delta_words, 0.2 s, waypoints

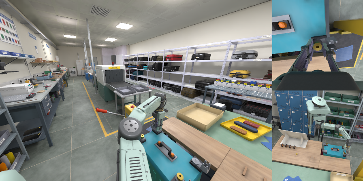R 168 482 610, 0 100 0, -42 0 91, 27. Base. Head 37 17. Camera 535, 0 29 96, 100 0 0

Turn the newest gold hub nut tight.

R away 1 cw 11 close 12
